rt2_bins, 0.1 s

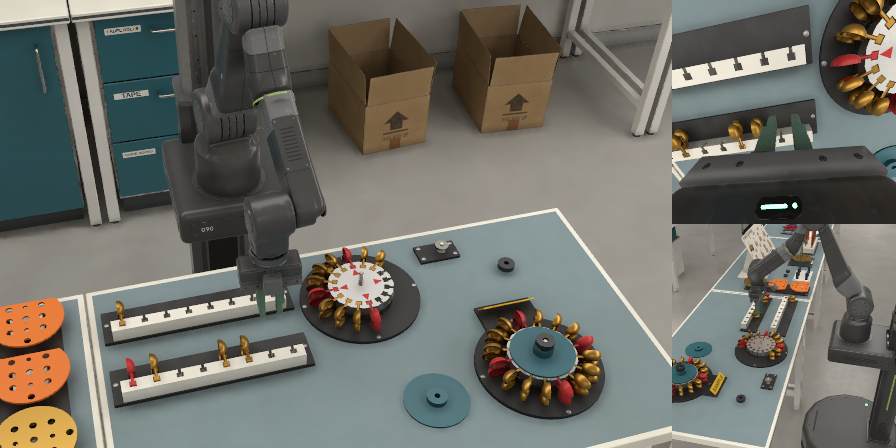R 537 -10 83, 0 1 -100, 7 100 1, 21. Base. Camera 1700 -256 1313, -72 23 -65, 27 96 3

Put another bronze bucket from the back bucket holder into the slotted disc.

0 134 117 122 128 129 131 207 128 128 128
